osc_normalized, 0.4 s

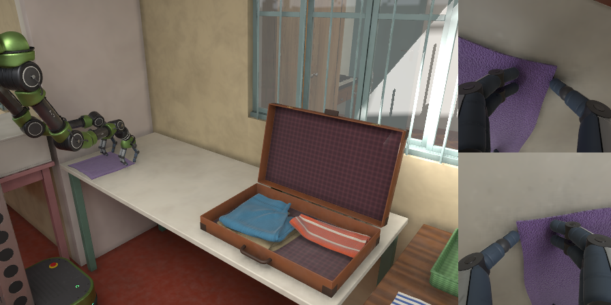R 628 -47 798, -5 0 -100, -100 3 5, 41, tips 0 -30 145, 12 29 146, -12 29 147. L 635 174 798, -5 0 -100, 98 18 -5, 41, tips 0 29 145, 12 -29 146, -12 -29 147. Base. Camera -509 -1820 1699, 69 61 -39, 66 -75 -2

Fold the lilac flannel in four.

[-0.001, 0.005, -0.002, 0.000, -0.014, 0.000, 0.50, 0.000, 0.047, -0.014, 0.000, -0.041, -0.007, 0.000, -0.037, -0.008, -0.007, 0.000, -0.004, -0.001, -0.005, 0.000, 0.47, 0.000, -0.039, -0.009, 0.000, 0.036, -0.008, 0.000, 0.025, -0.007, 0.000, 0.000, 0.000]
